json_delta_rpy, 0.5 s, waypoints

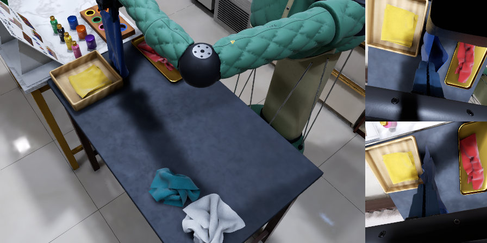R 679 -422 300, 5 11 -99, -99 -11 -6, 2. L 668 -328 301, 9 -9 -99, -99 -12 -7, 2. Base. Camera 992 712 1104, -30 -50 -81, -86 51 0

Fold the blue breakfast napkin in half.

{"right": {"position": {"x": 3.9, "y": 0.5, "z": -1.3}, "rotation": {"roll": 0.1, "pitch": -0.3, "yaw": 0.0}, "grip": 0.04}, "left": {"position": {"x": 4.2, "y": 1.0, "z": -1.2}, "grip": 0.05}}
